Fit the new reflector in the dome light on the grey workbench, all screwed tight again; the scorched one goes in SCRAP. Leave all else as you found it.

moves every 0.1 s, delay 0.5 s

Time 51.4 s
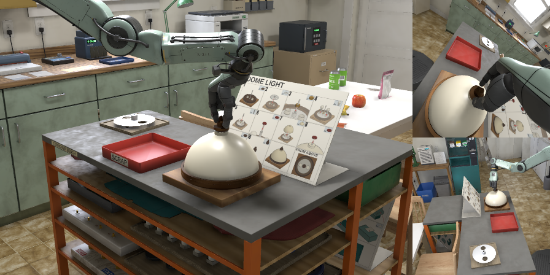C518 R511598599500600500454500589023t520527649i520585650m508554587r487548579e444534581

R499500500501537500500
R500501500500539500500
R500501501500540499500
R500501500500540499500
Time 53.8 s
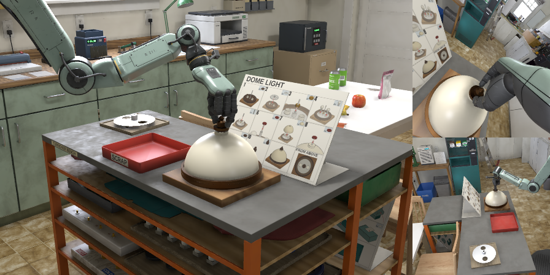C518 R511598599501600501545500411018t520531649i520583650m508552590r486548580e410562600

R500500500500486501500t501511497i501492497r500500496
R501500500500469500500t501510497i501493498m500500496
R500500499500461500500t501512497i501492498m500500496r500500496
R499499499500461500500i501492498m500500496
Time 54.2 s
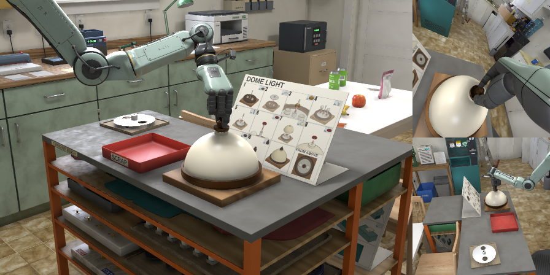C518 R511598599501600500530500405011t519534649i521577650m508552590r487548580e416558603

R500499499500462499500m500500496r500500497
R501500499500464499500t499510497m500500496r500501497
R501499499500466499500i501491498m500500496r500501497
R500499499501466499500
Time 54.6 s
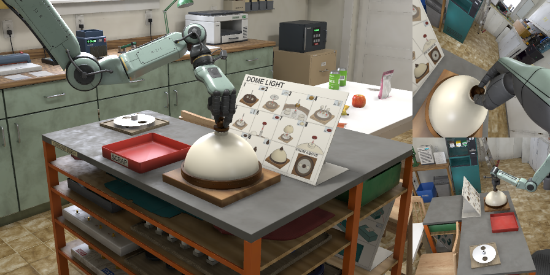C518 R511598599499600500570500428009t521536648i521576649m508553584r487548575e408563599

R501500499501467500500t498511497m500500497r500501497
R501499499501468500500
R501499499501467500500m500501498r500501498
R501500500501466500500r500502498
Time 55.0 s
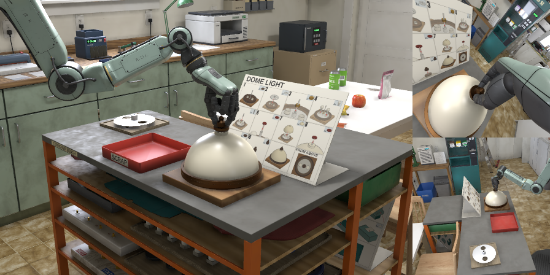C518 R511598599500600499597500475009t521536648i521576649m508553579r486549571e400567593

R501500500501466500500
R501499499501466500500
R501499500500465500500
R502500500500463500500
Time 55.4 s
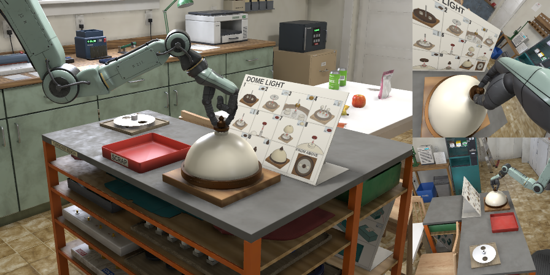C518 R511598599500600499598500519009t520536648i521575649m508553577r486550568e401567588

R502499500501461500500
R501499500501460501500
R502500500500460501500
R502499500500460501500
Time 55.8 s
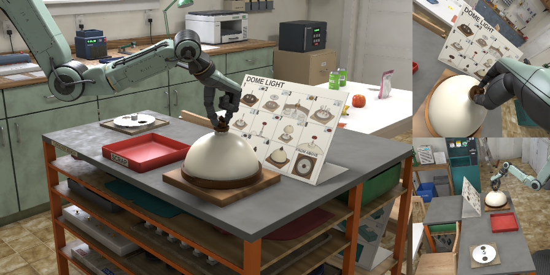C518 R511598599500600499575500566010t520536648i521575649m508554576r486552567e409563583

R501499501500461501500
R501499501500463501500
R501499501500465501500
R501499501500472500500t499506499i501495499
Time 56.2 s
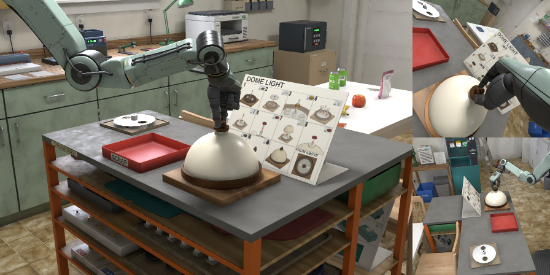C518 R511598599501600499516501599009t520536648i521575649m508554576r486552567e424554580

R501499501500485500500t500501500i500499500
R501499501500495501500t500499500i500501500
Rt500499500
Ri500501500
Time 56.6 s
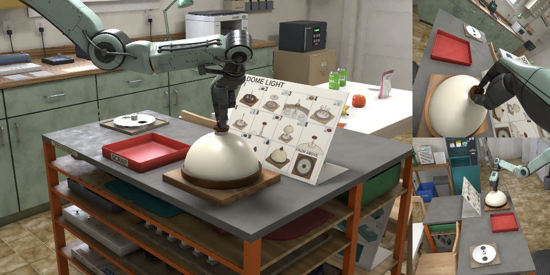C518 R511598599500600500468500595009t520536648i521575649m508554576r486552567e440539580

Rt500499500i500501500
Rt499495500i499505500
Rt499493500i499506500m500499506r500498505
Ri499506500m500498509r500496508
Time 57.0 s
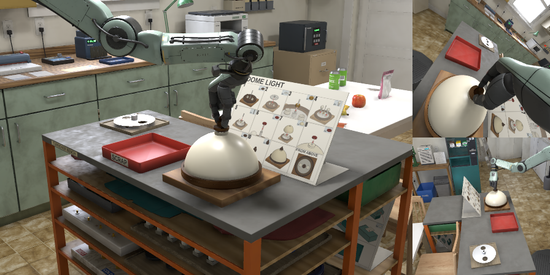C518 R511598599500600500455500589012t521534648i521577649m508554576r486552567e444534581

Rm500498509r500497509
R500500500500506500500m499500507r500499507
R500500500500518499500m499501504r500500505
R499500500500528499500m500500503
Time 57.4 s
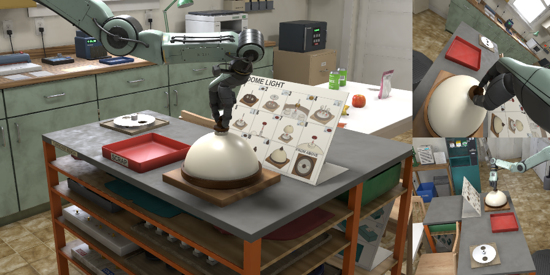C518 R511598600500600500455500589018t520530649i520581649m508553577r486552568e445534581

R498500500500533500500t500498500i500502500m500501502
R499500500501536500500r500500501
R500501500501539500500t500499500m500501501
R500501500500540500500
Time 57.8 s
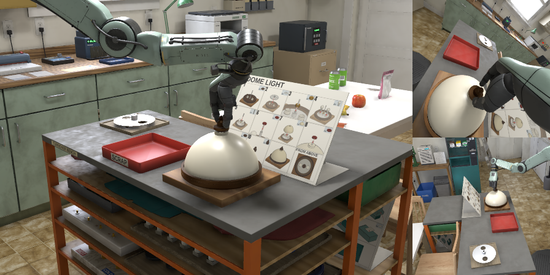C518 R511598599500600500472501596022t520527648i520585650m508552587r487548578e441538580

R500501500500540499500
R499500501500540499500
R499500501500538499500
R500500500500536499500
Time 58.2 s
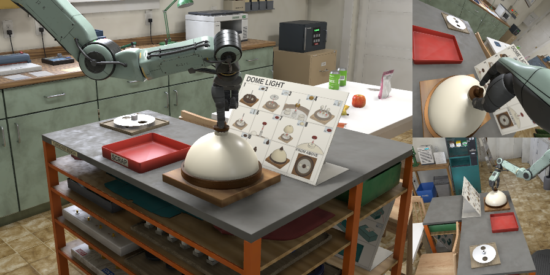C518 R511598599500600500529500596025t520526648i520587650m508553589r487548580e426553579

R500501500500535500500
R500501500500534500500
R500500500499534499500
R500500501499533500500
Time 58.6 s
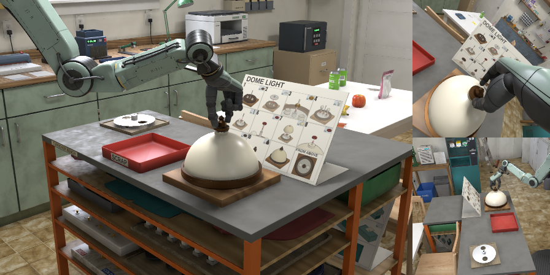C518 R511598599500600500578500562025t520526648i520587650m508553589r487548580e410563583

R500500501499532500500
R500501500499533500500
R500501500499533500500
R500500500499533500500i500501500
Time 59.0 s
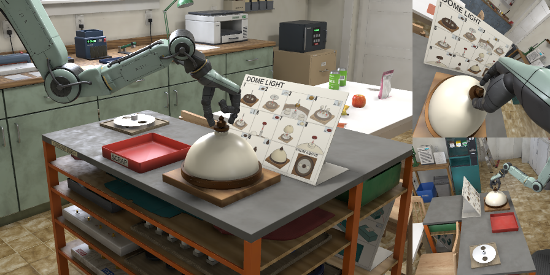C518 R511598599500600501598500520025t520526648i520587650m508553589r487548580e401567588

R500500501499534500500t500502500i500498500
R500501501499536501500t500504500r500500499
R500500501499537501500t500501500i499500500r501500500
R500500500499538501500t500503500i500498500r500500501
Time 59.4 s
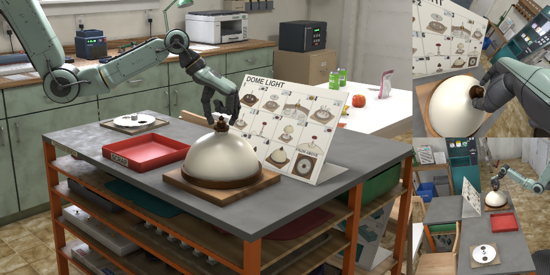C518 R511598599500600501593500464025t520526648i520587650m508553589r487548580e400567592

R500500500499539501500t500506500i500494500r500500501
R500499501499529501500t500509500i501491500
R500499501499512501500t500511500i501489500
Rt500499500i500498500
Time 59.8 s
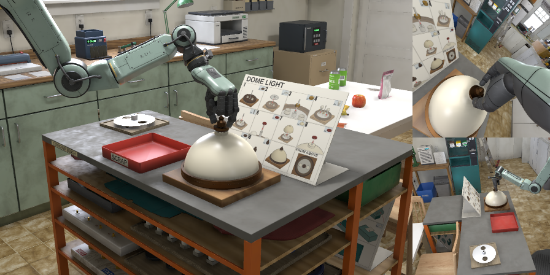C518 R511598599501600501560500420022t520528648i520586650m508553589r487548579e407564599

Rt500502499i500499499m500500499r500500498
R500500499500487501500t501507498i501494498m500500496r500500496
R501500500500470500500t501511497i502491497
R500500500500462500500i501492498m500500496r500500496
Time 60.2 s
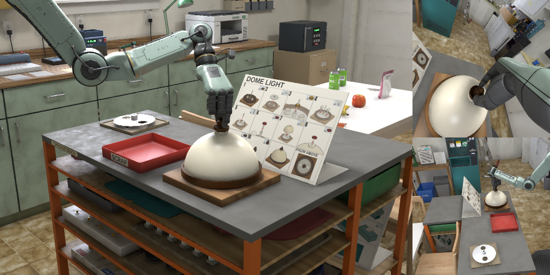C518 R511598599501600500530500405011t520535649i521578650m508553589r487548580e416558603

R499500499500461500500t500511497i501491498m500500496r500500497
R500500499500462499500m500500496r500500497
R500499500500463499500m500500496r500500497
R500500500501465499500m500500496r500501497
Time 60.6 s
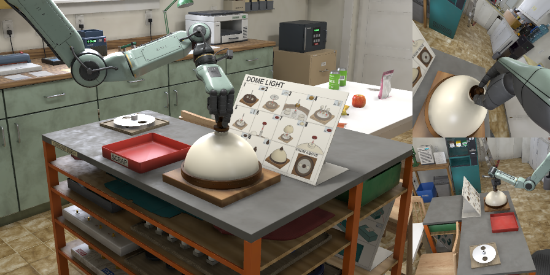C518 R511598599500600500550500413009t520536648i521576649m508553586r487548577e412561601

R500500499501466499500t500511497i502490497r500501497
R500500499500467500500m500500497r500501497
R501500500500467500500m500501497r500501497
R501500500501467500500
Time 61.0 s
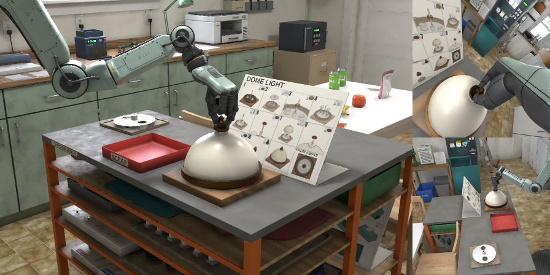C518 R511598599500600499590500455009t521537648i521576649m508553582r487549573e402567594

R501499500501466500500
R501499500501466500500i501491498m500500499r500502499
R501500500501466500500
R501500500501465500500
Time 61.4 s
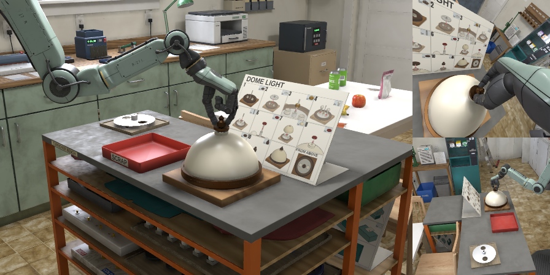C518 R511598599500600499599500512009t521537648i521576649m508554577r487550569e400568589

R501499501501463500500
R501500501500462500500
R501500501500460501500
R501499501501459501500
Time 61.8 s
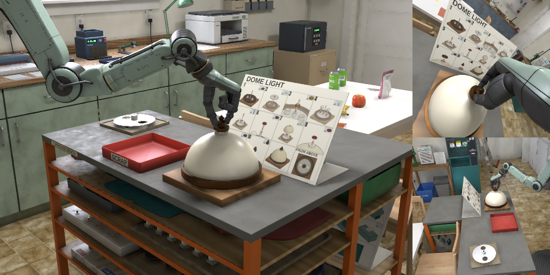C518 R511598599500600499584500554009t521536648i521576649m508554576r487552568e406565585

R501499501501459501500
R501500501500461501500
R500499501500463500500
R500499501500465500500
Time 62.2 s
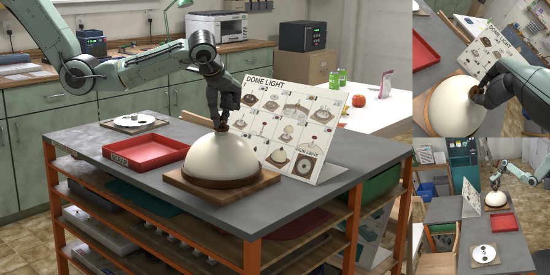C518 R511598599501600499533500595009t521536648i521575649m508554576r487552568e420557580

R500499501500471501500t499507498i501494498
R500499502500483501500t500501500i500499500
Rt500499500i500501500
hold
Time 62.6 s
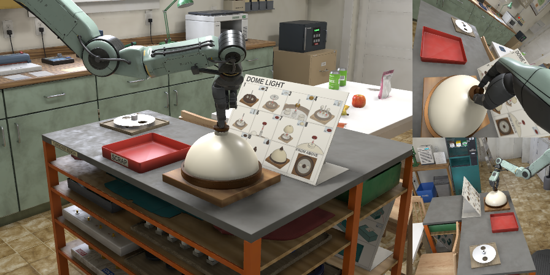C518 R511598599501600500475500597009t521536648i521575649m508554576r487552568e436543579

Rt499500500i500501500
Rt499500500i500502500
R501500500500499500500t499497500i499504500
R500500500t499494499i499506500m500499506r500498505
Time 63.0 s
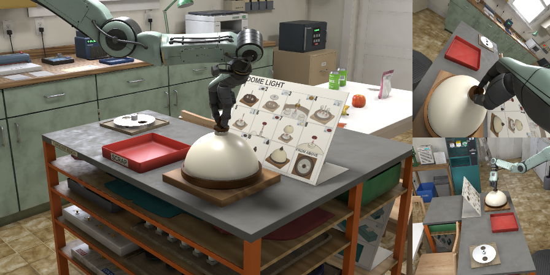C518 R511598599500600500455500589011t522535649i521576650m508554576r487552568e444535581

Rt498493499i499506500m500498509r500499506
Rt499496500m500498509r500499506
R500500500500506500500m500500503r500499506
R501500500500519500500m500500503r500498505
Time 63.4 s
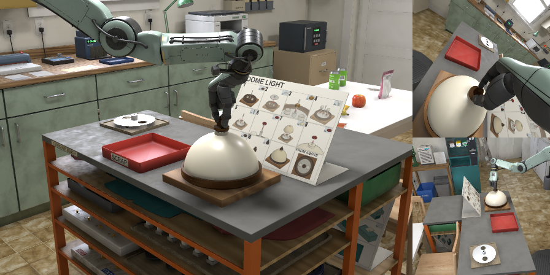C518 R511598600500600500454500589014t521533649i521578649m508554576r487552568e444534581

R500501499500529500500m500500503r500498505
R499500499500533500500t500499500i500502500
R499500500500536500500m499500503
R499500500500539500500m499501502
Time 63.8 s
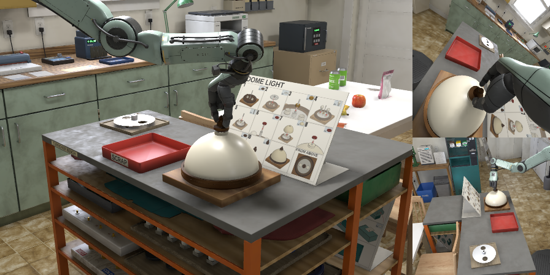C518 R511597600500600500458500591022t520527648i520584650m508552585r487550575e443535581

R500501500500540499500
R500501500500540499500m500501501
R500500501500539500500
R500500501500538499500
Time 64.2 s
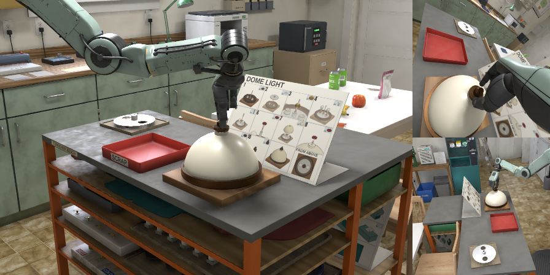C518 R511598599500600499506501600023t520526648i520586650m508552588r487548579e430549579

R500501500500537499500
R500501500500535499500
R500500500499534499500
R500500500499533500500
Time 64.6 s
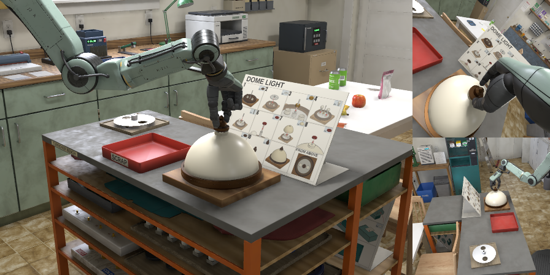C518 R511597599499600500569501573025t520526648i520587650m508552589r487548579e414561582

R500501500499533500500
R500501500499532500500
R500501501499532500500
R500500501499533500500
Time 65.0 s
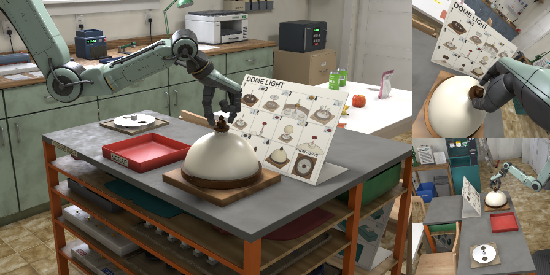C518 R511598599500600500596500526025t520526648i520587650m508552589r487548579e402567586

R500500500499534500500i499501500
R500500500499534500500t500501500i500498500
R500501501499535501500t500503500
R500500501499537501500t500501500i500499500
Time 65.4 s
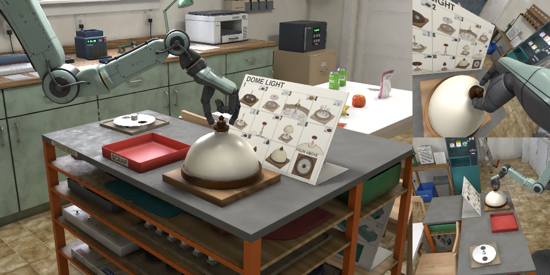C518 R511598599500600501598500482025t520526648i520587650m508552589r487548579e399568591

R500500500499539501500t500504500i500497500
R500500500499539501500t499506500i500494500
R500500501499528501500t500510500i501491500
R500499501499511501500t500510500i501489500
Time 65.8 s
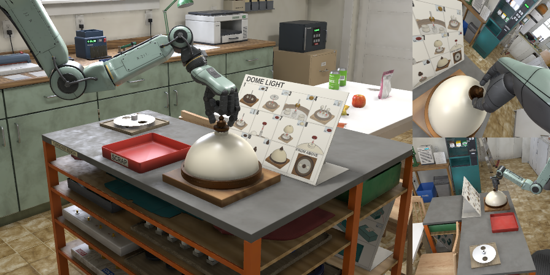C518 R511598599501600501576500435023t520527648i520586650m508553589r487548579e404565597

Rt500501500i500499500
Rt500503499i500498499m500500498r500500498
R500500499500488501500t501508497i501494497m500500496r500500496
R501501500500470501500t501511497i501491497
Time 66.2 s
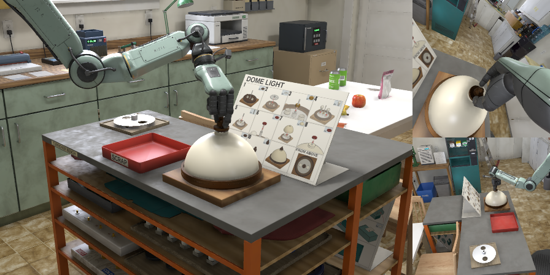C518 R511598599501600500530500405012t520535649i521579650m508553589r487548579e416559603

R500500500500462500500m500500496r500500496
R499499499500461499500t500511497i501491498m500500496r500500497
R500500499500462500500m500500496r500500497
R501500500500463500500m500500496r500501497
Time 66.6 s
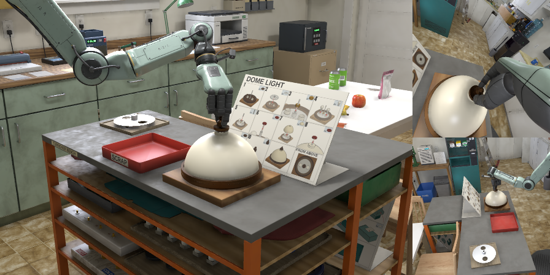C518 R511598599500600500537500407010t520536648i521577649m508553588r487548578e415559603

R501500500501465499500m500500496r500501497
R500500499501466499500
R500500499501466500500m500500497r500501497
R501500500501467500500m500501497
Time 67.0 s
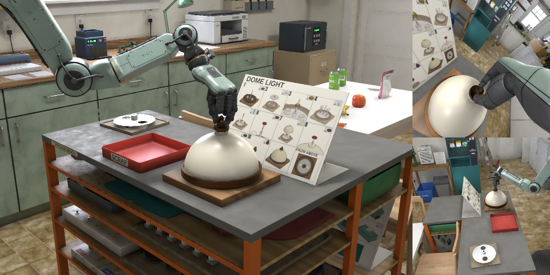C518 R511598599499600499586500449009t520537648i521576649m508553582r487548573e404566596

R501500500500466500500
R501500500500466500500m500501498r500502498
R501500500501466500500
R501500500501465500500
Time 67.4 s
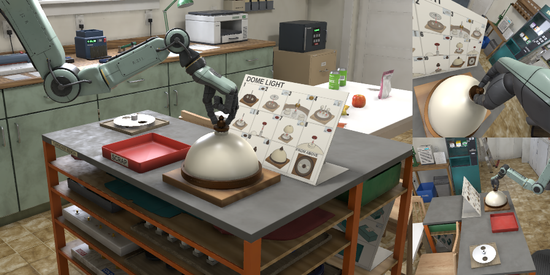C518 R511598599500600499600500500009t520537648i521576649m508553578r487550569e400568590

R501500500501464500500
R501500501501462501500
R501500501501460501500
R501500501501460501500
